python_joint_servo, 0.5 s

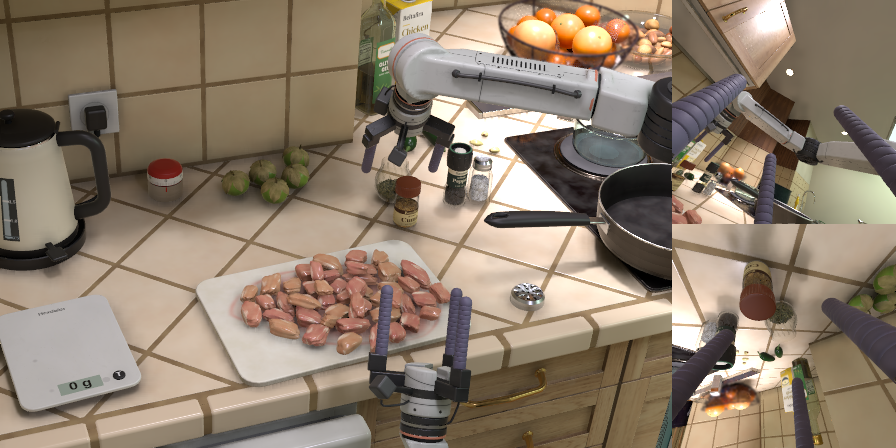R joints 95 69 88 83 -83 -103 77, 682 -609 132, 24 -40 -89, 53 82 -23, 116. L joints 58 13 76 91 93 -93 69, 465 -192 180, 17 -50 85, -74 50 44, 116. Torso joints 773. Camera 137 965 1102, 32 -76 -56, -91 -41 5
right.servo_j([1.656, 1.197, 1.541, 1.447, -1.455, -1.792, 1.338])
right.gripper.move(0.116)
left.servo_j([1.014, 0.230, 1.322, 1.593, 1.623, -1.621, 1.200])
left.gripper.move(0.116)
torso.move(0.773)

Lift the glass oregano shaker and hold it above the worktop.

right.servo_j([1.595, 1.155, 1.491, 1.302, -1.530, -1.636, 1.270])
right.gripper.move(0.098)
